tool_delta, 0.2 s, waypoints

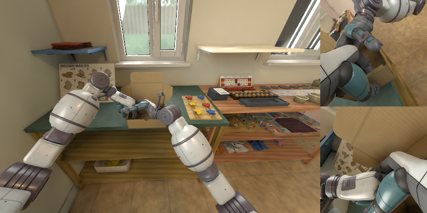R -180 330 518, -100 6 -5, -3 27 96, 116, tips 22 -10 153, 30 126 155, 8 125 155. L -181 409 521, 0 100 6, -100 1 -5, 4, tips 21 -47 152, 29 -71 153, 6 -72 152. Base. Head -3 33. Camera 444, 0 54 84, 100 0 0

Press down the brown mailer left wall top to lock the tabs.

R481507502500500507501t499500500i500500500m498501500 L499500510500500500496t498489496i500506498m500507497 B500500500 E500501
